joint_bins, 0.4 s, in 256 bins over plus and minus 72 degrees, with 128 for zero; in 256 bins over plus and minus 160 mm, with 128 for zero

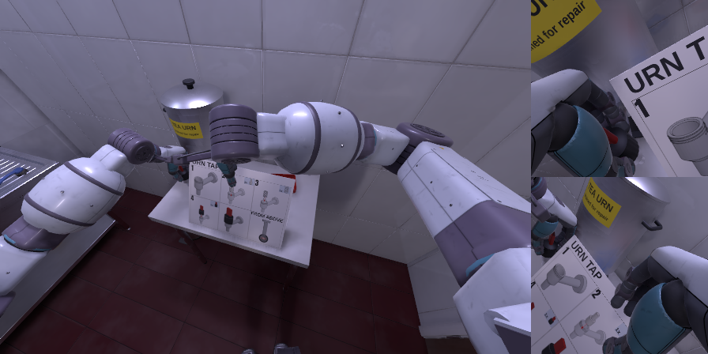R joints 86 29 -75 133 42 -104 85, 521 48 333, 5 2 -100, 99 10 6, 41, tips 21 27 153, 33 89 155, 9 88 154. L joints 48 50 -36 109 46 -72 23, 695 271 184, -1 2 -100, -96 27 1, 32, tips 21 -31 153, 34 -83 155, 9 -84 154. Torso joints 543. Base. Camera 140 -9 721, 67 -8 -73, -12 -99 0

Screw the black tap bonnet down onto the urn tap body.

128 128 128 128 128 128 128 88 128 128 128 128 128 128 128 128 128 133 130 126 117 162 134 76 36 128 128 128 128 128 128 128 128 128 128 128 128 128
